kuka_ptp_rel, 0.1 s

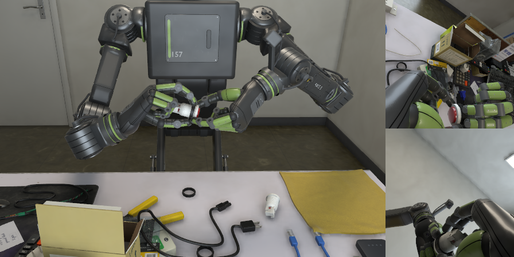R joints 36 14 -16 77 -48 74 98, 495 -20 240, 0 97 -22, -7 22 97, 31, tips 15 23 125, 24 69 125, 6 69 126, -9 40 60, -22 39 54. L joints 52 35 -42 104 82 -60 86, 498 2 236, -25 -94 -25, -87 10 49, 15, tips 14 -25 124, 18 -66 125, 7 -45 63, -10 -43 56, -22 -42 51. Torso joints 355. Camera 1144 -31 499, -91 3 -42, 3 100 1

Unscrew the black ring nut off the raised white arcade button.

R: PTP_REL {A1 -2.42, A2 1.97, A3 -1.05, A4 4.69, A5 -0.74, A6 -7.26, A7 8.01}
R: GRIP(42.0)
R: SET_thumb({thumb_x -0.1, thumb_y -2.8, thumb_z -0.1})
R: SET_index({index_x -0.1, index_y 2.0, index_z -0.1})
R: SET_middle({middle_x 0.0, middle_y 3.1, middle_z -0.1})
R: SET_ring({ring_x 0.0, ring_y -0.1, ring_z 1.8})
R: SET_little({little_x -0.3, little_y 0.2, little_z 2.4})
L: PTP_REL {A1 -2.83, A2 1.03, A3 0.21, A4 3.60, A5 -6.88, A6 5.54, A7 -1.15}
L: GRIP(0.2)
